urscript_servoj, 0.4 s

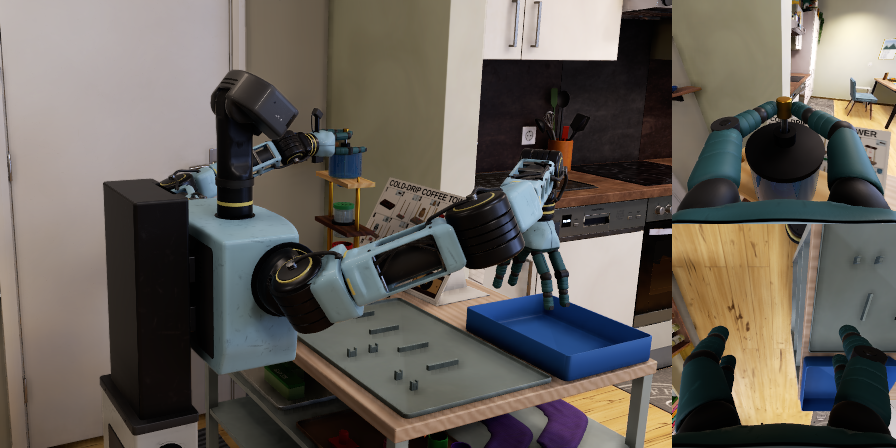R joints 123 40 -109 80 113 -97 -53, 524 -231 1071, 0 0 -100, 0 100 0, 112, tips 19 -66 131, 19 66 131, -19 66 131, -19 -66 131. L joints 78 84 -59 86 -144 28 -43, 623 604 1233, 94 35 1, 35 -94 -2, 10, tips 19 13 131, 19 -13 132, -19 -60 132, -19 61 132. Torso joints 643. Base. Camera -466 -1235 1509, 49 84 -23, 87 -50 3
servoj([2.1386, 0.7016, -1.9061, 1.3971, 1.9805, -1.6913, -0.9232]) # right
rq_move(0) # right
set_thumb([0.019, -0.066, 0.131]) # right
set_index([0.019, 0.066, 0.131]) # right
set_middle([-0.019, 0.066, 0.131]) # right
set_ring([-0.019, -0.066, 0.131]) # right
servoj([1.3698, 1.4645, -1.0355, 1.5029, -2.5158, 0.4917, -0.7551]) # left
rq_move(232) # left
set_thumb([0.019, 0.013, 0.131]) # left
set_index([0.019, -0.013, 0.132]) # left
set_middle([-0.019, -0.060, 0.132]) # left
set_ring([-0.019, 0.061, 0.132]) # left
set_torso([0.643])
set_base([0.000, 0.000, 0.0000])

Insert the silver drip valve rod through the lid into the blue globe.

servoj([1.3225, 1.4847, -1.0459, 1.5238, -2.5921, 0.4623, -0.6562]) # left
rq_move(255) # left
set_thumb([0.019, 0.002, 0.127]) # left
set_index([0.019, 0.007, 0.123]) # left
